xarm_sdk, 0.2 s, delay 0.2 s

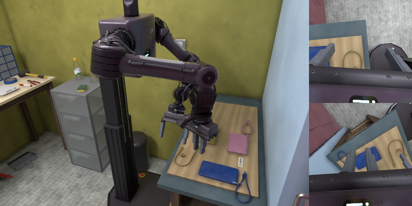R 472 -360 1126, 0 0 -100, -87 49 0, 20. L 323 -212 1029, -4 -47 -88, -98 18 -4, 110. Base. Camera 576 -992 1650, -35 81 -47, 93 37 -4
right.set_servo_cartesian([471.9, -360.4, 1126.1, 180.0, 0.0, -119.0])
right.set_gripper_position(152)
left.set_servo_cartesian([323.3, -212.2, 1029.1, -177.1, -27.9, -101.5])
left.set_gripper_position(850)
base.move(0.0, 0.0, 0.0)

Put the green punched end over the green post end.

right.set_servo_cartesian([471.9, -360.0, 1126.6, 180.0, 0.0, -119.0])
left.set_servo_cartesian([360.1, -142.5, 989.3, -180.2, -12.9, -101.7])
base.move(0.0, -0.2, 0.0)
